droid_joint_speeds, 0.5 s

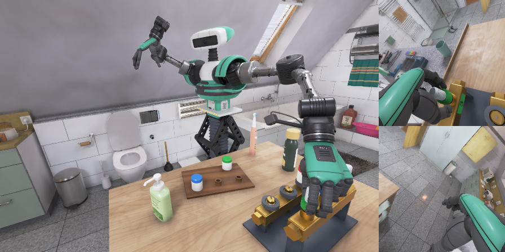R joints 121 18 -78 91 -96 100 -108, 429 32 1396, 0 0 -100, 100 0 0, 96, tips 15 -12 123, 21 106 124, 4 106 125, -13 107 122, -28 104 102. L joints 57 101 -77 62 99 -39 10, 303 806 1075, 1 0 -100, -69 -73 0, 35, tips 16 -22 124, 24 -72 126, 7 -72 126, -10 -40 61, -22 -40 55. Torso joints 396. Base. Camera 678 972 1393, -41 -85 -34, -89 46 -7

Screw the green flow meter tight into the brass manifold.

[0.00, 0.00, 0.00, 0.00, 0.00, 0.00, 0.00, 0.00, 0.000, 0.000, 0.000, 0.000, 0.000, 0.000, 0.000, 0.000, 0.000, 0.000, 0.000, 0.000, 0.000, 0.000, 0.000, -0.14, -0.32, 0.45, -0.04, -1.20, -0.99, 2.09, 0.63, -0.002, 0.002, 0.000, 0.000, 0.000, 0.000, 0.000, 0.000, 0.000, 0.000, 0.000, 0.005, 0.000, 0.002, 0.006, 0.000, 0.000, 0.000, 0.000]
